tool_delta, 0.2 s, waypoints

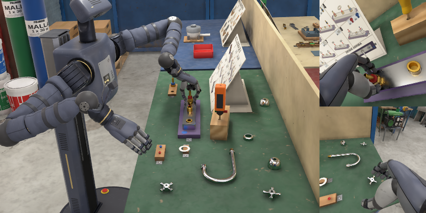R -108 665 1123, 32 86 39, 77 0 -64, 70, tips 15 4 125, 21 89 125, 4 89 125, -13 89 121, -27 90 109. L 103 772 1685, 0 100 0, -99 0 -15, 30, tips 15 -25 125, 24 -70 125, 6 -70 125, -10 -40 66, -21 -39 59. Base. Camera 838, -2 43 90, 100 6 0

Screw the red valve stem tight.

R501500500500500500501t500500500i500500500m500500500l500501500 L499500500499499499493t500495500i500504500m500504500r500500499l500500500 B500500500
